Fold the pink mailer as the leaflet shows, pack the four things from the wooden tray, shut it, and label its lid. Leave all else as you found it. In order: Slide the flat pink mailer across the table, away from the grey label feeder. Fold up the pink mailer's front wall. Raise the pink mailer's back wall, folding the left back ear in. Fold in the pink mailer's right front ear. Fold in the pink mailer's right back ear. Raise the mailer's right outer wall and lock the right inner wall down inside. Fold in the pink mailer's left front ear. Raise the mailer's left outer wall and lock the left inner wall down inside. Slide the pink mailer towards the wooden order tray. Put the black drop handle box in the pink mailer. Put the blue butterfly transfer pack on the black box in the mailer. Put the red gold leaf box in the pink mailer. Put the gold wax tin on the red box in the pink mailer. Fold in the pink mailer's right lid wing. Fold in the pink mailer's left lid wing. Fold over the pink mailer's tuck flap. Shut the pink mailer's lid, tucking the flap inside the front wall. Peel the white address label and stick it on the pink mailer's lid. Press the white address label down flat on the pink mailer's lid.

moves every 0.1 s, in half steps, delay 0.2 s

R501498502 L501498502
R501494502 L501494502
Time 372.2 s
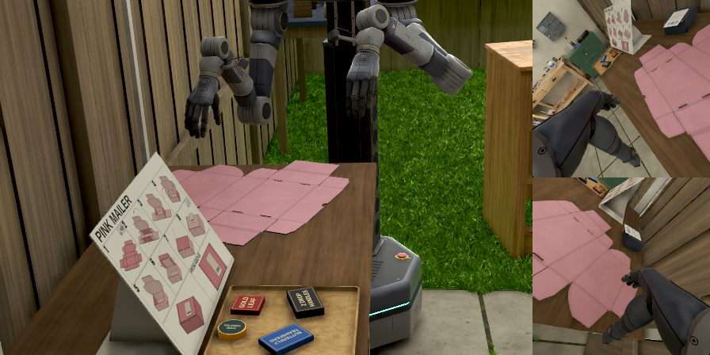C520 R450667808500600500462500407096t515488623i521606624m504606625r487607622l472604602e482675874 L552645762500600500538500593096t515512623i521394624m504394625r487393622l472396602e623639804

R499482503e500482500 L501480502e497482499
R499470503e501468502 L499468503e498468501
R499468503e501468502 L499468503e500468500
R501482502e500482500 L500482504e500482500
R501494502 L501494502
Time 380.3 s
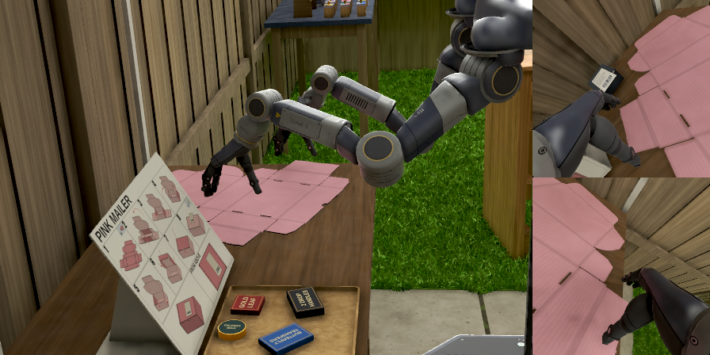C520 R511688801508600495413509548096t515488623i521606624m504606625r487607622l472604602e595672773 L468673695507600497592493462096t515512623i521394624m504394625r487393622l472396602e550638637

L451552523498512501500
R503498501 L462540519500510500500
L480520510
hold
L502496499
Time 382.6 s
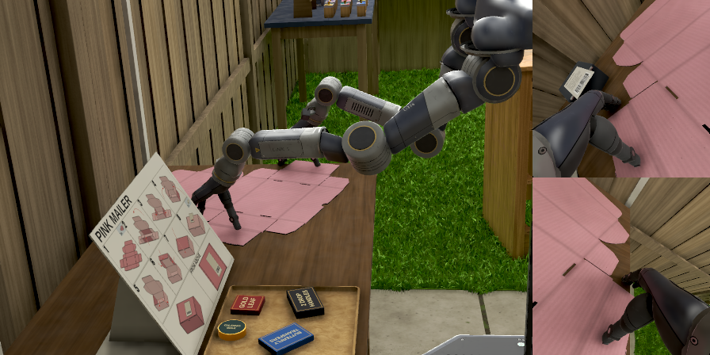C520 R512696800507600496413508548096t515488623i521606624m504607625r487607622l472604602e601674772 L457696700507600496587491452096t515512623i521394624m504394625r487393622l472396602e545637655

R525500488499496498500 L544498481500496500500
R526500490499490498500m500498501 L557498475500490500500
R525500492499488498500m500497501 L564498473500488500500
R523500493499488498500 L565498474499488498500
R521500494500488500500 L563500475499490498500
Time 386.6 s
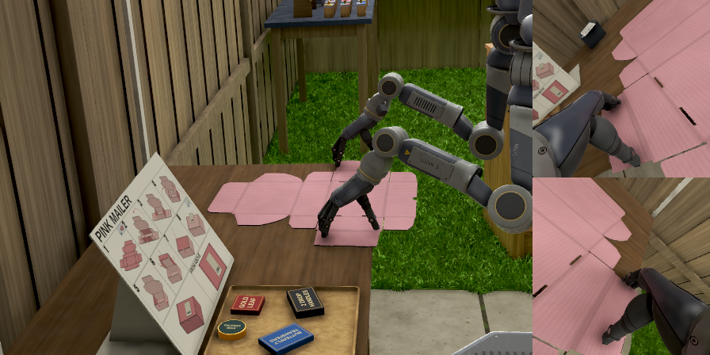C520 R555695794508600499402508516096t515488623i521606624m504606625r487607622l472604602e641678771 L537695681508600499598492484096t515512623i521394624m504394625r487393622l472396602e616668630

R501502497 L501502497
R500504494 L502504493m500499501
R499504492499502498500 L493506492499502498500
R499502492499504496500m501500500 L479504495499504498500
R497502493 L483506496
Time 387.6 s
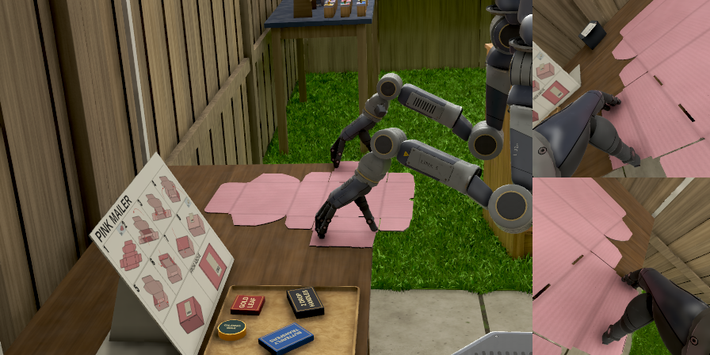C520 R554695792508600499402508517096t515488623i521606624m503608625r487607622l472604602e640678771 L535695679507600499598493483096t515512623i521394624m505388624r487393622l472396602e616667629

Lm499507501
Rm501497501 L497496499m499507501
Rm501497501 L488480498499502498500m499508502
L475476501499504498500m500504501
Rm501497501 L464486506499506498500m501499500
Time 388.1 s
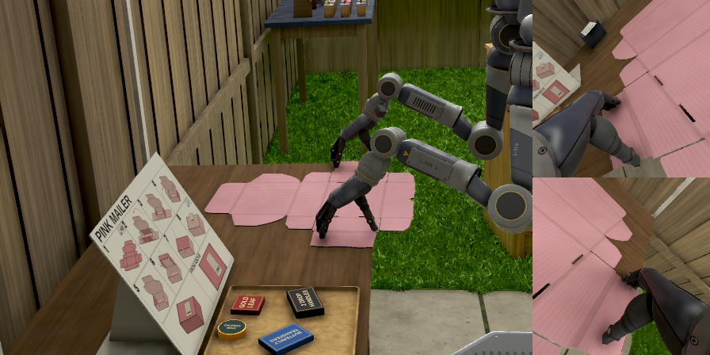C520 R554695792508600499402508516096t515488623i521606624m504608625r487607622l472604602e640678771 L535694679508600499598492484096t515512623i521394624m503394625r487393622l472396602e615667629

Rm501497501 L460496507500506500500
L464498506
R504504499m501497501 L475504503501502502500
L492512501m500499500e495496498
Rm501497501 L502518499
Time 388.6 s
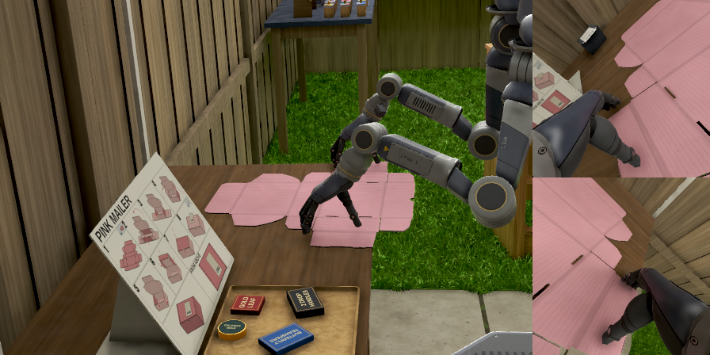C520 R554695792508600499402508516096t515488623i521606624m504607625r487607622l472604602e640678771 L525692680509600498597491479096t515512623i521394624m504394626r487393622l472396602e605662628

L506520498
L510516498500500500500
Rm501496501 L518506497
L526504494
L529504493
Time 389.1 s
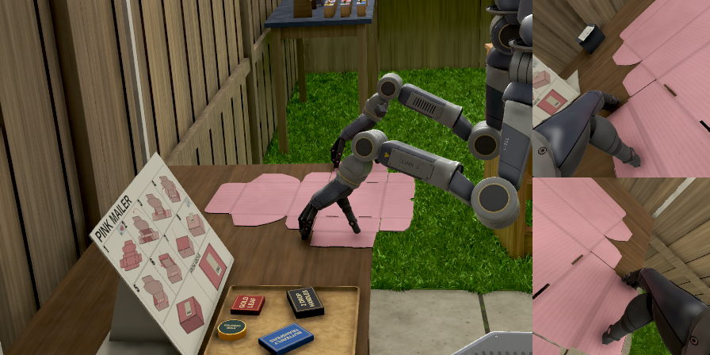C520 R554695792508600499402508516096t515488623i521606624m504607625r487607622l472604602e640678771 L526696680507600498597492479096t515512623i521394624m504391625r487393622l472396602e607663628

L530504495m500504501
Rm501496500 L530504495m500505501
L526502494m501506501
L522502496
Rm500498501 L516502498m500506501
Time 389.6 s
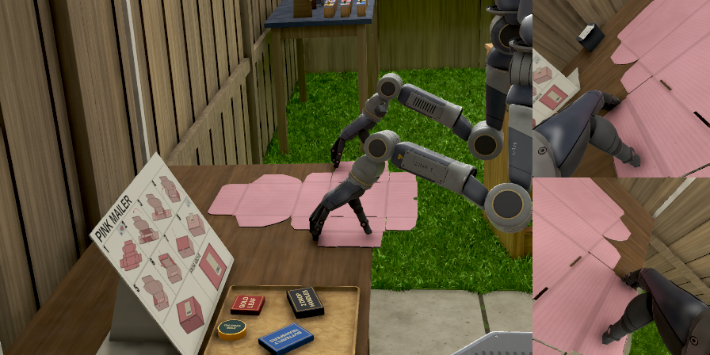C520 R554695792508600499402508516096t515488623i521606624m505605625r487607622l472604602e640678771 L532696678507600499597493479096t515512623i521393624m504391625r487393622l472396602e614666629

Lm500505501
Rm500499501 Li500501501
hold
Rm499500501
Le501504508
Li500499500e509520533
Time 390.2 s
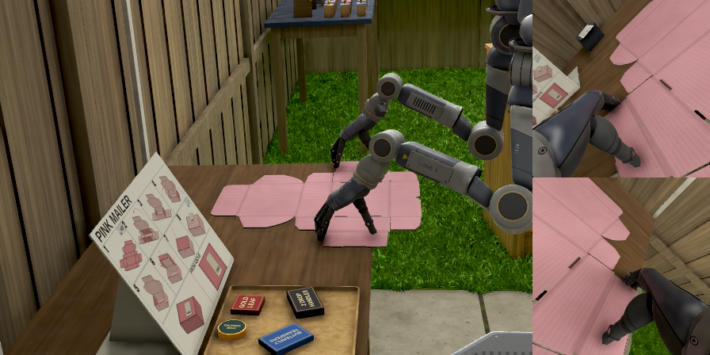C520 R554695792508600499402508516096t515488623i521606624m505605625r487607622l472604602e640678771 L534696678507600498597493479096t515512623i521395624m504394625r487393622l472396602e616667629

Rm500501500 Le514530552
Rm500501500 Le516528558
Lm500502501e513524555
Le510520552
Le508516546
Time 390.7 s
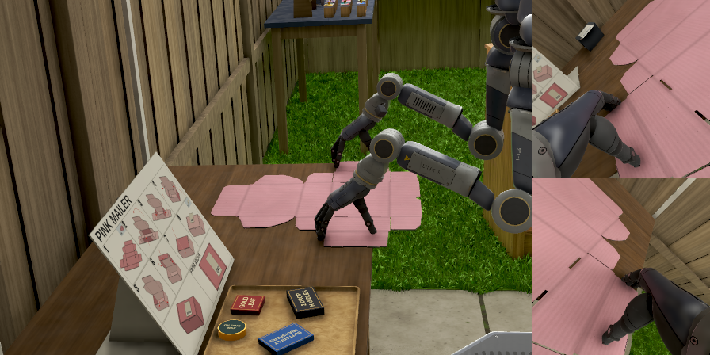C520 R554695792508600499402508516096t515488623i521606624m504605626r487607622l472604602e640678771 L534696678507600498597492479096t515512623i521394624m504395625r487393622l472396602e619672638

Rm499501500 Le506512543
Lm500501500e505510539
Rm499502500 Le504508537
Le503506535
Le504504531
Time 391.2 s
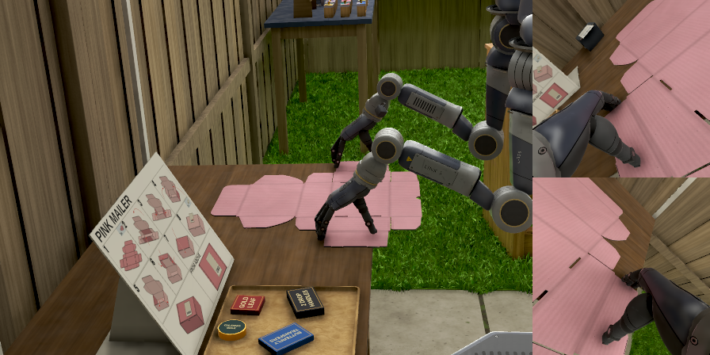C520 R554695792508600499402508516096t515488623i521606624m504605625r487607622l472604602e640678771 L535696678507600498597492479096t515512623i521394624m504395625r487393622l472396602e622677651

Le503502529
Rm500502500 Lm500500501e500502528
Rm500503500 Le500502528
Le500502528
Le499500526
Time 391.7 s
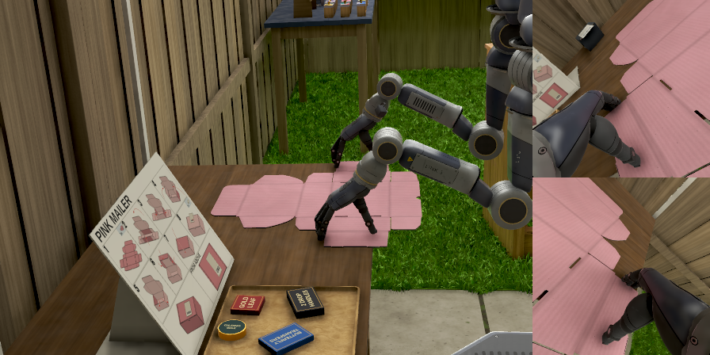C520 R554695792508600499402508516096t515488623i521606624m504606625r487607622l472604602e640678771 L535696678508600498597492479096t515512623i521394624m504395626r487393622l472396602e623678659

Lm500499500e499500526
Le499500526
Lm500499499e499500526
Le499498526
Rm499503499 Le498496527
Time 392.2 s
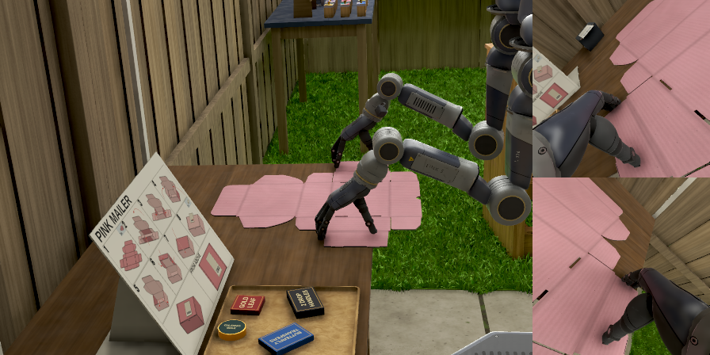C520 R554695792508600499402508516096t515488623i521606624m504606625r487607622l472604602e640678771 L535696678507600498597492479096t515512623i521394624m504394626r487393622l472396602e624678666

Lm500499500e498496529
R502500499499498498500 L502498499500502500500e498496529
R498484501500486500500 L500480494506508509500e501498514
R494468500501472504500 L502462488511516517500
R493462492502466506500m501498501 L525468477515520522500
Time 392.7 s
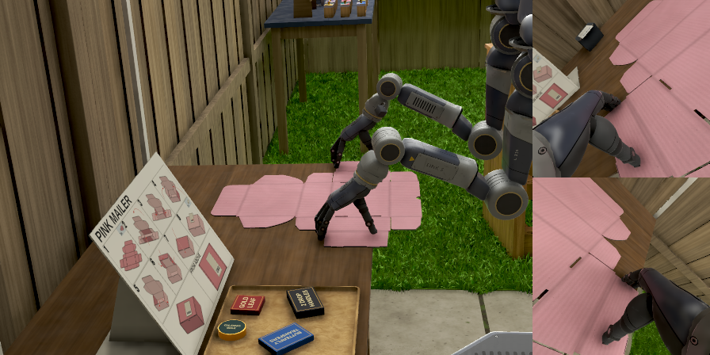C520 R554695792508600499401509513096t515488623i521606624m503608624r487607622l472604602e640678771 L535695678507600499597493477096t515512623i521394624m504393625r487393622l472396602e624678673

R493468483504466505500 L551484471515520522500
R495480472504466505500 L565494468513520523500
R496488463503466503500 L567498467513522523500
R495492459501466504500 L567500467515520522500
R494494457501466504500 L565498468515520522500
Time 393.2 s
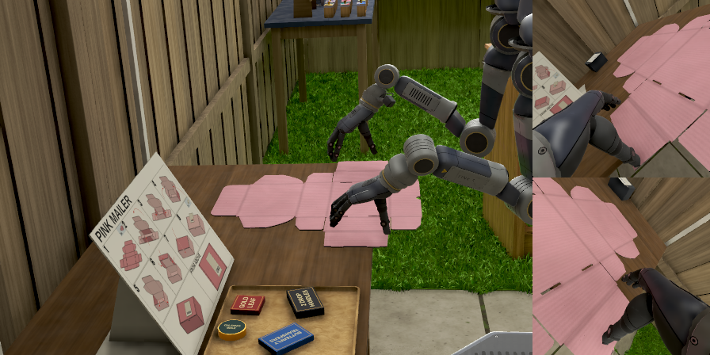C520 R551688788504600504402504482096t515488623i521606624m504607625r487607622l472604602e635677773 L544690671487598512590517460096t515512623i521394624m504393625r487393622l472396602e637679667

R494494457502466506500 L564498471515520522500
R494494457502466506500 L564498471515520522500
R495494459504466505500 L562498471515522522500
R497494458504468505500 L560500472515522522500
R496496457501466504500 L558500473515520522500
